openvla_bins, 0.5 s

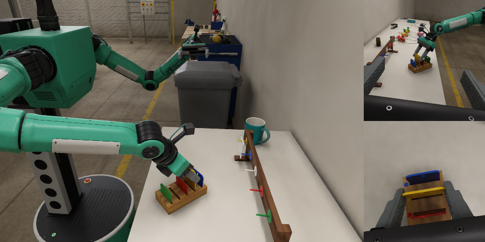R 22 156 697, 49 53 69, 58 39 -72, 54. L 49 -292 1030, -9 53 -84, -99 1 11, 110. Camera 550, 0 -88 -47

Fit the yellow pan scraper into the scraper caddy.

128 131 130 128 128 128 112 128 128 128 128 128 128 255
